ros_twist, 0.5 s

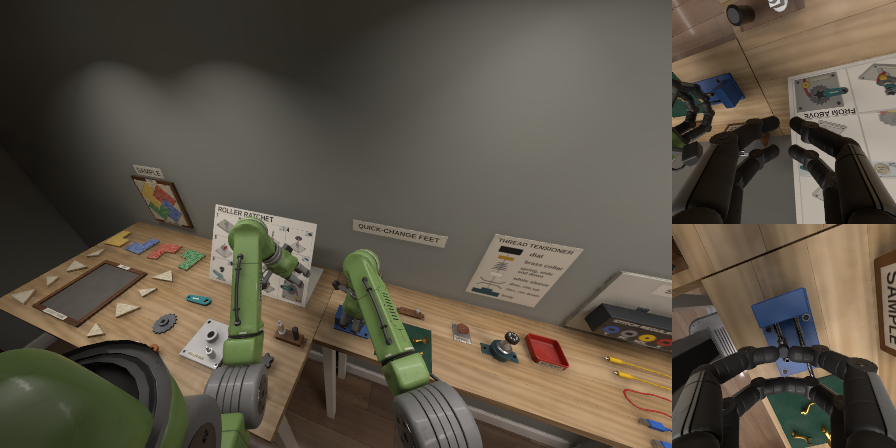R 506 94 46, 0 0 -100, 96 -28 0, 7, tips 19 -12 130, 18 12 130, -18 5 130, -18 -5 130. L 529 296 157, 38 -21 -90, 29 95 -10, 10, tips 18 13 147, 18 -13 147, -18 -13 146, -18 13 147. Base. Camera 116 29 708, 77 26 -59, 32 -95 0

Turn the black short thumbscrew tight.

right_twist: {linear: {x: -0.003, y: 0.003, z: 0.000}, angular: {x: 0.00, y: 0.00, z: -0.24}}
right_gripper: {position: 0.004}
right_thumb: {thumb_x: 0.000, thumb_y: -0.020, thumb_z: 0.012}
right_index: {index_x: 0.000, index_y: 0.032, index_z: 0.020}
right_middle: {middle_x: 0.000, middle_y: 0.033, middle_z: 0.024}
right_ring: {ring_x: 0.000, ring_y: -0.033, ring_z: 0.021}
left_twist: {linear: {x: 0.000, y: 0.000, z: 0.000}, angular: {x: 0.00, y: 0.00, z: 0.00}}
left_gripper: {position: 0.011}
left_thumb: {thumb_x: 0.000, thumb_y: 0.000, thumb_z: 0.000}
left_index: {index_x: 0.000, index_y: 0.000, index_z: 0.000}
left_middle: {middle_x: 0.000, middle_y: 0.000, middle_z: 0.000}
left_ring: {ring_x: 0.000, ring_y: 0.000, ring_z: 0.000}
cmd_vel: {linear: {x: 0.000, y: 0.000}, angular: {z: 0.000}}
